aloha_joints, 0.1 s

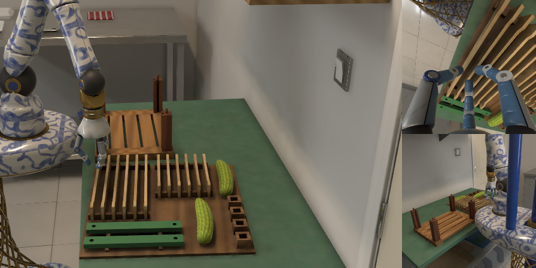R joints 7 15 -35 138 17 31 -51, 288 -189 118, -1 1 -100, 100 -7 -1, 26, tips 0 -21 147, 18 11 147, -18 11 147. Torso joints 572. Base. Camera 344 -1760 956, 15 89 -43, 99 -15 2
[0.124, 0.260, -0.613, 2.410, 0.288, 0.548, -0.897, 0.18, 0.000, -0.021, 0.147, 0.018, 0.011, 0.147, -0.018, 0.011, 0.147, 0.572, 0.000, 0.000, 0.000]

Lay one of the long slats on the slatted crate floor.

[0.127, 0.307, -0.613, 2.419, 0.364, 0.504, -0.962, 0.19, 0.000, -0.021, 0.147, 0.019, 0.011, 0.147, -0.019, 0.011, 0.147, 0.572, 0.000, 0.000, 0.000]
